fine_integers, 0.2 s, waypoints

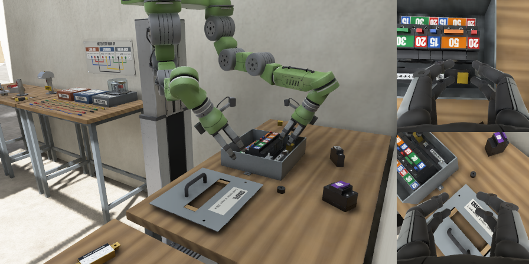R 455 -336 152, 38 42 -82, 75 -67 0, 51, tips 19 -34 147, 18 34 147, -18 34 147, -18 -34 147. L 506 18 80, -46 0 -89, 0 100 0, 33, tips 18 24 147, 18 -24 147, -18 -24 146, -18 25 147. Base. Camera 853 -1061 485, -56 76 -32, 81 58 -4
45481,-33632,15173,-25448,-11407,-7892,5136,1855,-3378,14660,1842,3359,14685,-1842,3352,14691,-1842,-3381,14659,50612,1769,8047,51,-26622,27,3273,1824,2441,14662,1842,-2432,14710,-1842,-2449,14631,-1842,2462,14666,0,0,0

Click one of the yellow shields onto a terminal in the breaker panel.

45412,-33611,15190,-25448,-11470,-7845,5143,1855,-3386,14658,1842,3373,14682,-1842,3394,14716,-1842,-3416,14664,50689,1862,7274,52,-27492,15,3147,1823,2517,14671,1842,-2458,14713,-1842,-2354,14631,-1842,2362,14666,-53,43,1
